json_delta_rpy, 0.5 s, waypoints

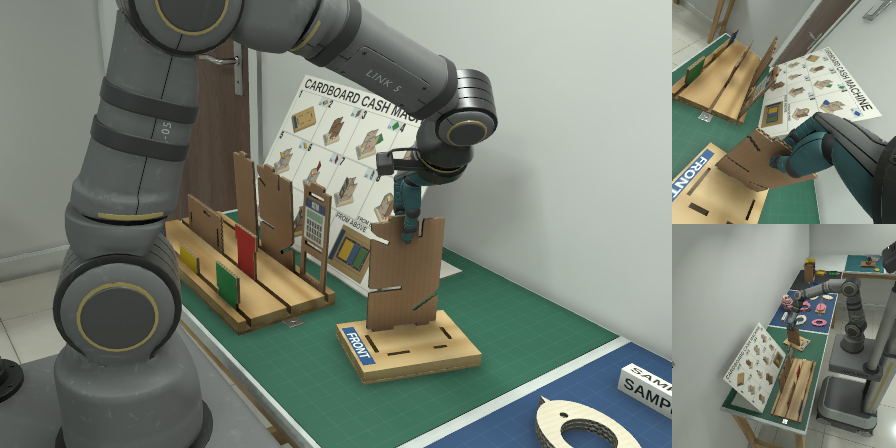R 439 56 137, -3 3 -100, 40 92 1, 0, tips 13 32 104, 16 45 105, 4 46 105. Base. Camera -80 -546 473, 52 76 -38, 83 -55 3

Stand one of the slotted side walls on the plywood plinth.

{"arm": {"position": {"x": -0.8, "y": 1.1, "z": -4.6}, "rotation": {"roll": -0.1, "pitch": 0.0, "yaw": -0.1}, "grip": 0.02, "thumb": {"thumb_x": -0.3, "thumb_y": -1.5, "thumb_z": 0.0}, "index": {"index_x": -0.2, "index_y": 1.5, "index_z": -0.1}, "middle": {"middle_x": -0.6, "middle_y": 0.9, "middle_z": -0.1}}, "base": {"forward": 0.1, "left": -0.1, "turn_left": 0.0}}
